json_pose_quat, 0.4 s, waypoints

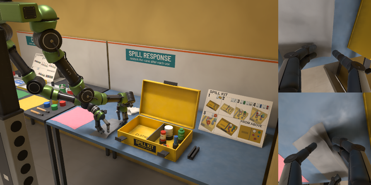R 567 -300 857, 0 14 -99, -37 -92 -13, 40, tips 0 -29 145, 12 28 146, -12 28 146. L 382 -296 859, 0 -37 -93, 0 -93 37, 40, tips 0 29 145, 12 -28 146, -12 -28 147. Base. Camera -718 -1299 1736, 78 51 -38, 54 -84 -1
{"right": {"position": [0.567, -0.300, 0.857], "rotation": [0.068, -0.980, 0.188, 0.012], "gripper": 0.040, "thumb": [0.000, -0.029, 0.145], "index": [0.012, 0.028, 0.146], "middle": [-0.012, 0.028, 0.146]}, "left": {"position": [0.382, -0.296, 0.859], "rotation": [0.190, 0.982, 0.000, 0.002], "gripper": 0.040, "thumb": [0.000, 0.029, 0.145], "index": [0.012, -0.028, 0.146], "middle": [-0.012, -0.028, 0.147]}, "base": [0.000, 0.000, 0.000]}

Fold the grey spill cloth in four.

{"right": {"position": [0.562, -0.297, 0.895], "rotation": [0.061, -0.974, 0.217, 0.013], "thumb": [0.000, -0.030, 0.145]}, "left": {"position": [0.381, -0.259, 0.895], "rotation": [0.174, 0.985, 0.000, 0.000], "index": [0.012, -0.029, 0.146], "middle": [-0.012, -0.029, 0.147]}}
